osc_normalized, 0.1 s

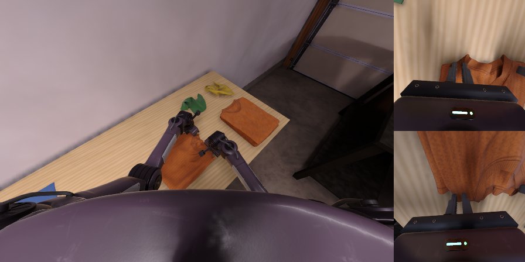R 443 -95 824, 14 0 -99, 75 66 10, 12. L 570 21 825, 12 -20 -97, -75 -66 4, 12. Base. Head 0 58. Camera 124 -1 1576, 53 0 -85, 0 -100 0

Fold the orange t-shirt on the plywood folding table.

[0.013, 0.010, -0.013, -0.005, 0.038, 0.013, 0.78, 0.004, 0.001, -0.015, 0.018, 0.000, 0.001, 0.78, 0.000, 0.000, 0.000, 0.000, 0.000]
